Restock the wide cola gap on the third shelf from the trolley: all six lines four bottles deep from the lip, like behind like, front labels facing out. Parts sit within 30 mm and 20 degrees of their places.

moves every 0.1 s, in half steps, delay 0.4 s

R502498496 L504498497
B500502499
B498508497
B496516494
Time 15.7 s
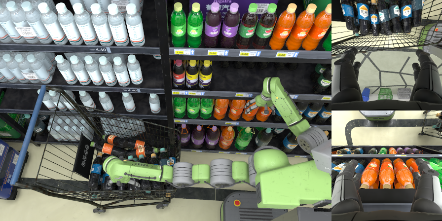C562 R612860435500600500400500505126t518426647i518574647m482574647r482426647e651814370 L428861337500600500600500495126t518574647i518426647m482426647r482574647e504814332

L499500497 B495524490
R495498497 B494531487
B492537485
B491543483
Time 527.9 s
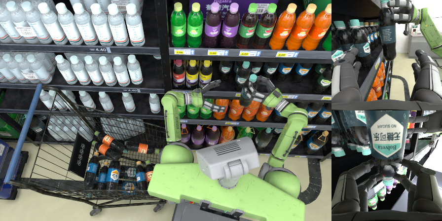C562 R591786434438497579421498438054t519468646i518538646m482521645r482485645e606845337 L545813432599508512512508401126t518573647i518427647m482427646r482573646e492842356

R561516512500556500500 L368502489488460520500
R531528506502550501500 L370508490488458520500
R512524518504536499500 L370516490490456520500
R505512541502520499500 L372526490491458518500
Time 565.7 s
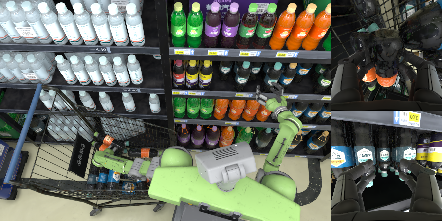C562 R608810439478525594403500477059t519463646i518538647m482537647r482463646e603853334 L384955407503590544455540421058t519535647i518461647m482461647r482537647e447866354

Li500552476m500552476
Li500551477
L501486496
L500472492t499467487
L499458489
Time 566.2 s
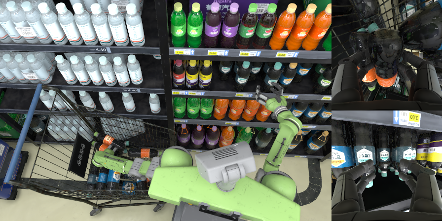C562 R608810439478525594403500477059t519463646i518538647m482537647r482463646e603853334 L384956407503590544455540421053t519532646i518463646m482463646r482535646e447866354

L497446489
L500430485
L496412482
L496404478
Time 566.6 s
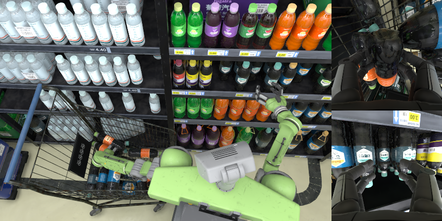C562 R608810439478525594403500477059t519463646i518538647m482537647r482463646e603853334 L384953406504590543455540420053t519532646i518463646m482463646r482535646e448867353

L498406477
L497418481
L497438487
L500462492
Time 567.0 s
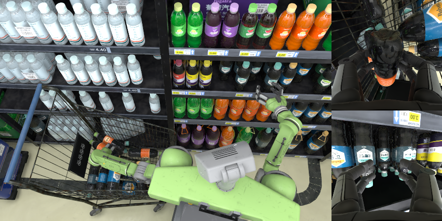C562 R608810439478525594403500478059t519463646i518538647m482537647r482463646e603853334 L384939403504590543455540420052t518533646i518464646m482463646r482535646e453870350

hold
hold
hold
L504494499
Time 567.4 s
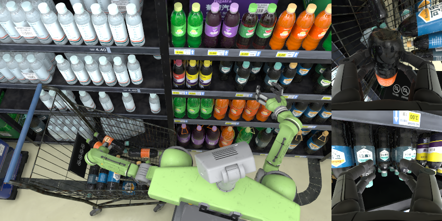C562 R608810439478525594403500477059t519463646i518538647m482537647r482463646e603853334 L384925400504590543455540420052t518533646i518464646m482463646r482535646e455870348

L518502501496496499500
L540510505491492494500
L568522508483486487500e537522508
L587530509478480484500e547524509
L605538510474476481500e554524506
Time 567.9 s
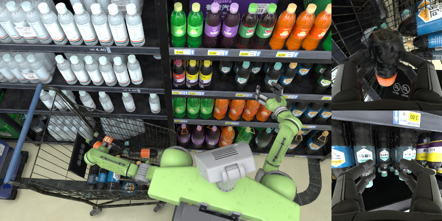C562 R608810439478525594403500477059t519463646i518538647m482537647r482463646e603853334 L384924400504590543455540420052t518533646i518464646m482463646r482535646e455870348

L616538509472474480500
L621538506470474481500
L623536506469472483500
L620536510469472483500
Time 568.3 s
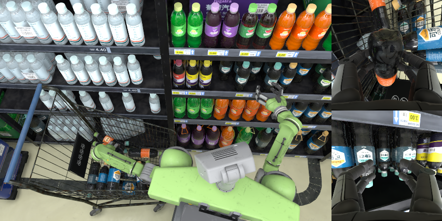C562 R608810439478525594403500478059t519463646i518538647m482537647r482463646e603853334 L399930402509595531469532410052t518533646i518464646m482463646r482535646e465874349

L615540511472474482500
L595540507477478485500
L573540505484482491500
L540536505491490495500
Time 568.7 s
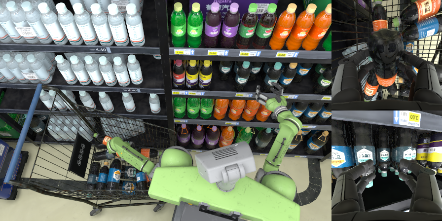C562 R608810439478525594403500478059t519463646i518538647m482537647r482463646e603853334 L425939403518598512491513401052t518533646i518464646m482463646r482535646e476877349

L519540499
L504540499500500500500
L503544497
L501542496
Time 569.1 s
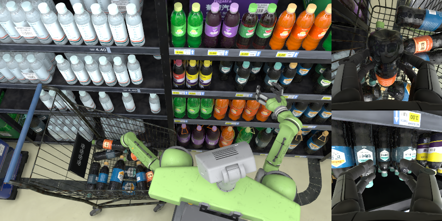C562 R608810439478525594403500478059t519463646i518538647m482537647r482463646e603853334 L443948405525597499507498400053t518533646i518464646m482463646r482535646e481878350

L502538494
L502524492m499551478r499452479
hold
hold
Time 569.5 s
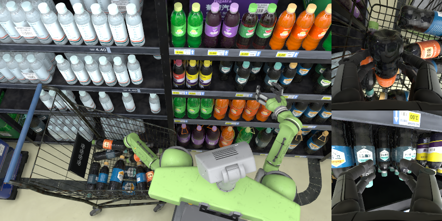C562 R608810439478525594403500477059t519463646i518538647m482537647r482463646e603853334 L444957405525597499507497400053t518533646i518463646m482462646r482534645e480879351

L498496499500500500500
hold
Li499552475
L501500496
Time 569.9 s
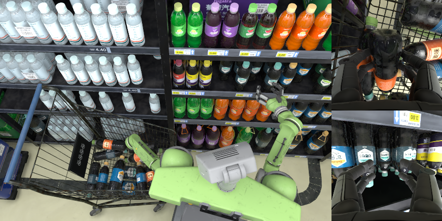C562 R609810439478525594403500477059t519463646i518538647m482537647r482463646e603853334 L444960406522597499507497400053t518532646i518463647m482462645r482534644e480879351

hold
L500496500500500500500
hold
hold
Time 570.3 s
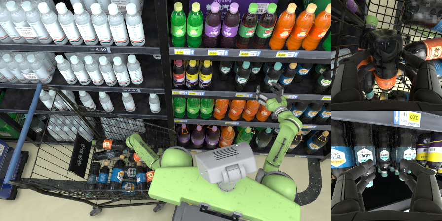C562 R608810439478525594403500477059t519463646i518538647m482537647r482463646e603854334 L443960406520598499507497400053t518532646i518463646m482462645r482534644e481879351

hold
L501496498500500500500
hold
hold
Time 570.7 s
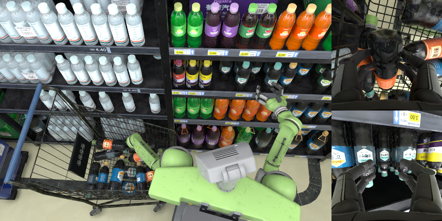C562 R608810439478525594403500477059t519463646i518538647m482537647r482463646e603853334 L443960406519598498507497400053t518532646i518463646m482462645r482534645e481879351

hold
L501500498t500471490i499546481m499546483r499458484
Lt500488497i500521495m500521496r500481496
Lt500501500i500500501m500500501r500500501
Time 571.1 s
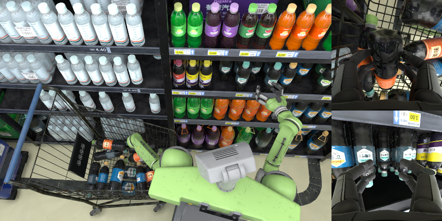C562 R608810439478525594403500477059t519463646i518538647m482537647r482463646e603853334 L443960406518598498507497400053t518532646i518463646m482462645r482534645e481879350

Li500499500m500499500r500500501
Lt500501500i500499500m500499500r500501500
Lt500501500i500500499m500499500
Lt500504500i500498500m500498500r500503500
Lt500510500i500493499m500492500r500509500
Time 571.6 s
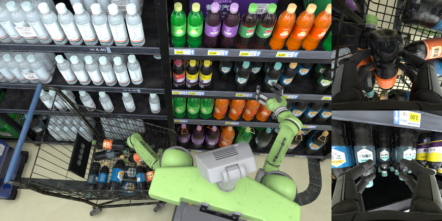C562 R608810439478525594403500477059t519463646i518538647m482537647r482463646e603853334 L443960406518598498507497400056t518534646i518462647m482461646r482536645e481879350

Lt500510500i500494500m500494501r500508501
Lt500506500i500497500m500498500
Lt500501500m500501500
hold
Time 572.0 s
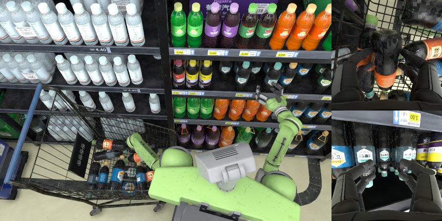C562 R608810439478525594403500477059t519463646i518538647m482537647r482463646e603853334 L443960406519598498507497400065t518539646i518458647m482458646r482539645e481879351

hold
L505508495501500496500
L509516490502500492500
L508512492
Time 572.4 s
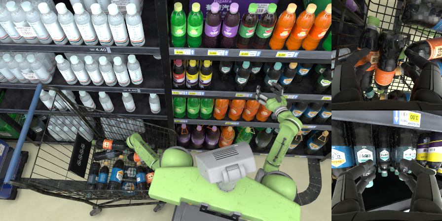C562 R608810439478525594403500477059t519463646i518538647m482537647r482463646e603853334 L443960406519598498507497400077t518547646i518454647m482454646r482545646e481879351

L505502495
L499486498m500497501
L494466498
L490450499m500499500
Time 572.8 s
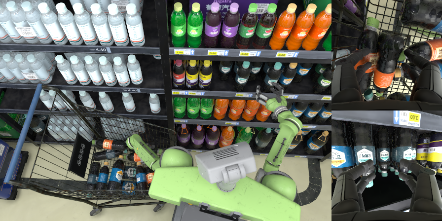C562 R608810439478525594403500477059t519463646i518538647m482537647r482463646e603853334 L444961405521598499507497400076t518546646i518454647m482455646r482546646e481879351

L490440499
L486424498500498500500
L477416494499492502500
L456440488496474507500
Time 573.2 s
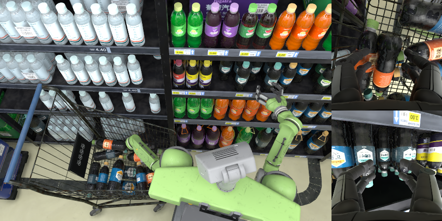C562 R608810439478525594403500477059t519463646i518538647m482537647r482463646e603853334 L444957405522598499507498400076t518546646i518454647m482453647r482546646e481879350

L437476481494456513500
L425498478495448517500
L423506479495448519500
L423506479494448521500
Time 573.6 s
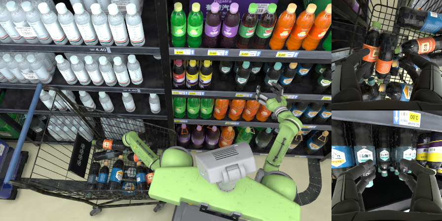C562 R608810439478525594403500477059t519463646i518538647m482537647r482463646e603853334 L439942404520598500512498401076t518546646i518454647m482454647r482546646e480877349

L423506477496448522500
L424506475496446524500
L424506473496446524500
L424506473496448524500
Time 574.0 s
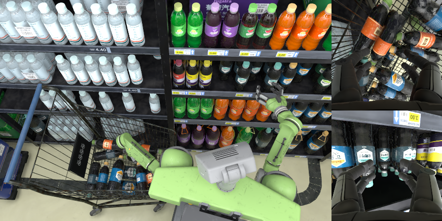C562 R608810439478525594403500477059t519463646i518538647m482537647r482463646e603853334 L424942400508600501547497412076t518546646i518454647m482454647r482546646e477876350

L424508473498448524500
L424508473498448524500
L424508473499450525500
L431508473500454523500
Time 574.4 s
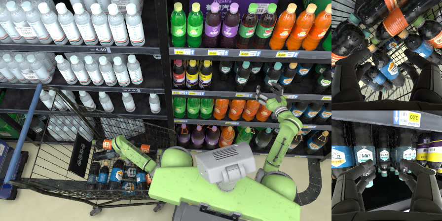C562 R608810439478525594403500477059t519463646i518538647m482537647r482463646e603853334 L407943395493600498577505436076t518546646i518454647m482454647r482546646e473876351

L442506476501460521500
L457504482500472516500
L471502486501480513500
L484500491
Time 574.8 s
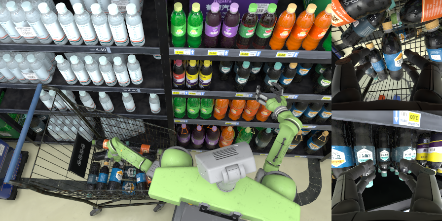C562 R608810439478525594403500477059t519463646i518538647m482537647r482463646e603853334 L391946389479597492593518468076t518546646i518454647m482454647r482546646e467874353

L495500495499496502500
hold
hold
hold
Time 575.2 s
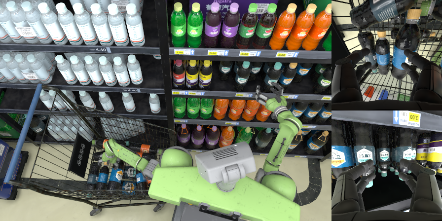C562 R608810439478525594403500477059t519463646i518538647m482537647r482463646e603853334 L382946386471595487595527487076t518546646i518454647m482454647r482546646e464873354

L496506482t500495500i500505500m500505500r500495500
L489514464
L482524445t500495500i500505500m500505500r500495500
L477528434t500495500i500505500m500505500r500495500
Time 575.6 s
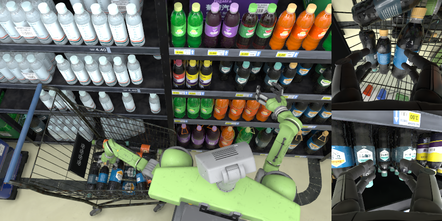C562 R608810439478525594403500477059t519463646i518538647m482537647r482463646e603853334 L381947386471595486595527487076t518546646i518454647m482454647r482546646e464873354

L476532427501500502500i500506500m500506500r500494500
L477534425t500484498i500523496m500523496r500477496
L478532430t500496500i500505500m500505500r500495500
L477528440t500503501i500495501m500495501r500505501
